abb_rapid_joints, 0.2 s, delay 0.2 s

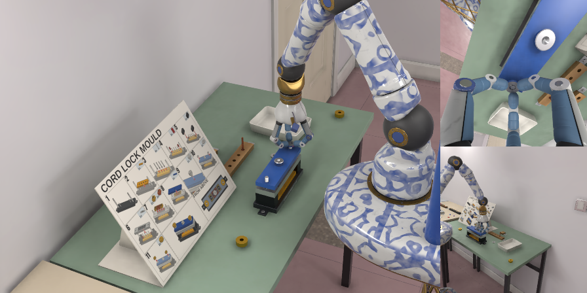R joints 10 29 -14 123 15 29 -36, 410 -144 104, 0 0 -100, 100 1 0, 18, tips 0 -19 132, 14 7 132, -14 8 132. Torso joints 583. Base. Camera -189 1316 1209, 40 -71 -57, -89 -46 -5
MoveAbsJ [10.3,29.1,-14.2,123.3,14.7,29.1,-36.3], vmax, fine, tool0;
g_MoveTo 17.8;
Set_thumb [0.0,-19.0,132.1];
Set_index [14.4,7.0,131.8];
Set_middle [-13.7,7.6,131.7];
Set_torso [583.1];
Set_base [0.0,0.0,0.0];

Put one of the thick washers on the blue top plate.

MoveAbsJ [10.5,29.5,-14.0,123.2,14.9,28.6,-36.5], vmax, fine, tool0;
g_MoveTo 3.1;
Set_thumb [0.0,-16.5,130.9];
Set_index [12.4,5.0,131.0];
Set_middle [-12.6,6.7,130.8];
Set_base [0.1,0.0,0.0];
